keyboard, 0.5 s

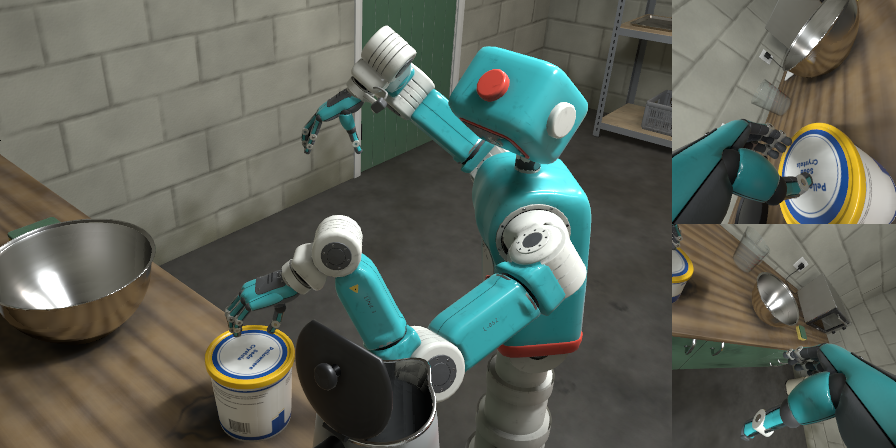R -8 404 941, -1 100 0, -100 -1 4, 63, tips 10 -8 81, 14 69 82, 3 70 83, -8 70 80, -19 69 68. L -109 539 683, -21 98 -1, 98 21 4, 31, tips 10 -10 82, 14 -51 83, 3 -51 82, -8 -52 80, -19 -53 72. Camera 1585, 0 49 87, 100 1 0

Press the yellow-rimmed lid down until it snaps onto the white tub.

L> a7 f23 s11 e7 l9
